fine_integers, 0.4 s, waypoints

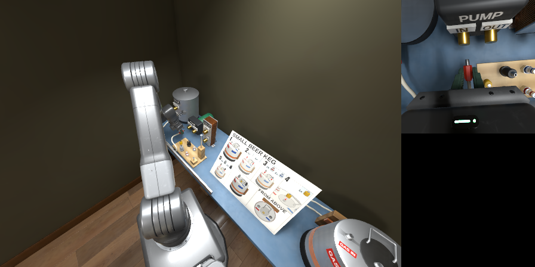R 593 -253 823, 7 -29 -95, -97 -22 0, 19. Base. Camera -96 -40 1528, 61 -34 -72, -48 -88 0
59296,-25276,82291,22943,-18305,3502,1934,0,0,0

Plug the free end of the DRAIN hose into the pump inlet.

59423,-26082,82179,22913,-18321,3562,31,6,-21,-5
